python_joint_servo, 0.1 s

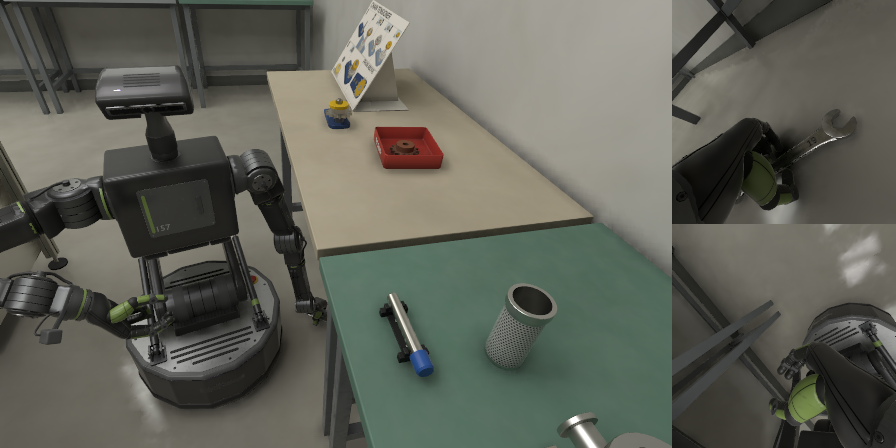R joints 90 69 -89 129 -58 48 -50, 347 -72 677, -8 100 -4, 13 -3 -99, 36, tips 15 21 124, 24 72 125, 6 72 125, -10 40 66, -22 39 60. L joints -9 18 -25 27 -2 -44 159, 8 435 -2, 1 -1 -100, 67 -74 1, 16, tips 17 -25 107, 17 -68 108, 7 -43 75, -10 -40 66, -21 -39 60. Torso joints 24. Base. Camera 959 16 1325, -71 35 -61, 41 91 4
right.servo_j([1.567, 1.203, -1.550, 2.249, -1.019, 0.838, -0.880])
right.gripper.move(0.036)
right.move_thumb(0.015, 0.021, 0.124)
right.move_index(0.024, 0.072, 0.125)
right.move_middle(0.006, 0.072, 0.125)
right.move_ring(-0.010, 0.040, 0.066)
right.move_little(-0.022, 0.039, 0.060)
left.servo_j([-0.164, 0.321, -0.444, 0.469, -0.027, -0.774, 2.768])
left.gripper.move(0.016)
left.move_thumb(0.017, -0.025, 0.107)
left.move_index(0.017, -0.068, 0.108)
left.move_middle(0.007, -0.043, 0.075)
left.move_ring(-0.010, -0.040, 0.066)
left.move_little(-0.021, -0.039, 0.060)
torso.move(0.024)
base.move(0.000, 0.000, 0.000)

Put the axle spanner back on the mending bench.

right.move_middle(0.006, 0.073, 0.125)
right.move_little(-0.021, 0.039, 0.059)
left.servo_j([-0.130, 0.303, -0.449, 0.393, -0.034, -0.736, 2.769])
